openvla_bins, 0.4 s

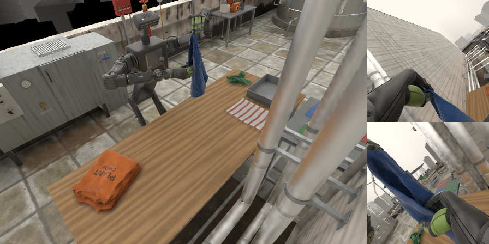R 38 -372 1362, 58 -48 65, 81 31 -49, 26, tips 15 27 124, 21 67 125, 4 68 125, -13 68 122, -27 70 109. L 66 -531 1194, -16 98 -12, 36 17 92, 0, tips 15 -41 125, 22 -53 126, 2 -46 125, -12 -46 121, -28 -49 109. Base. Camera 1113, -4 -73 -68

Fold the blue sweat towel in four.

128 128 128 128 128 128 69 128 128 128 128 128 128 128 128 128 128 128 128 128 128 128 128 128 128 128 128 128 1 128 128 128 128 128 128 128 128 128 128 128 128 128 128 128 128 128 128
